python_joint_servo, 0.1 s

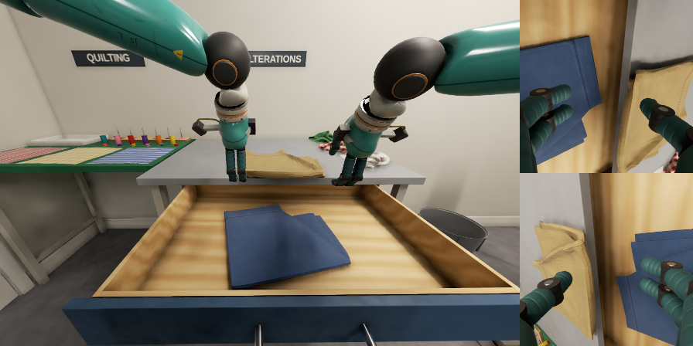R joints 77 62 -63 110 41 -71 -108, 601 -193 851, 62 0 -79, -79 0 -62, 69, tips 0 -44 146, 12 43 147, -12 42 146. L joints 108 41 -94 92 -120 64 86, 615 50 851, 52 0 -86, 86 0 52, 69, tips 0 43 146, 12 -43 146, -12 -43 147. Torso joints 430. Base. Head 0 23. Camera 195 0 1001, 92 0 -39, 0 -100 0
right.servo_j([1.348, 1.077, -1.107, 1.922, 0.711, -1.240, -1.878])
right.gripper.move(0.069)
right.move_thumb(0.000, -0.044, 0.146)
right.move_index(0.012, 0.043, 0.147)
right.move_middle(-0.012, 0.042, 0.146)
left.servo_j([1.887, 0.722, -1.644, 1.609, -2.088, 1.123, 1.507])
left.gripper.move(0.069)
left.move_thumb(0.000, 0.043, 0.146)
left.move_index(0.012, -0.043, 0.146)
left.move_middle(-0.012, -0.043, 0.147)
torso.move(0.430)
base.move(0.000, 0.000, 0.000)
head.move(-0.002, 0.400)

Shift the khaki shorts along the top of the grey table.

right.servo_j([1.404, 1.009, -1.113, 1.738, 0.820, -1.206, -1.999])
right.move_thumb(0.000, -0.044, 0.145)
right.move_index(0.012, 0.043, 0.146)
right.move_middle(-0.012, 0.043, 0.146)
left.servo_j([1.874, 0.667, -1.631, 1.461, -2.044, 1.087, 1.407])
left.move_thumb(0.000, 0.044, 0.146)
